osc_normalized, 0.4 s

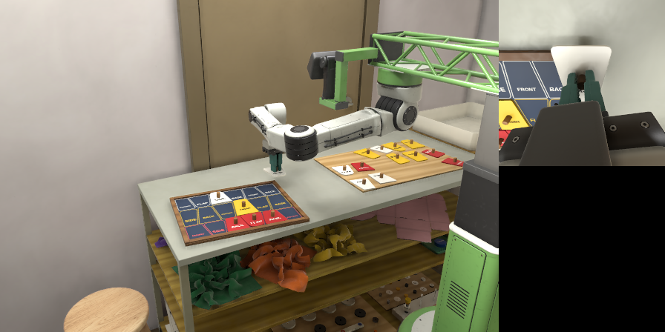R 650 286 78, 0 0 -100, 7 -100 0, 12. Base. Camera -736 1030 762, 84 -38 -39, -42 -91 -3

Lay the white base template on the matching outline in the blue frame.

[-0.042, 0.600, -0.010, 0.000, 0.000, 0.000, 0.99, 0.000, 0.000, 0.000]
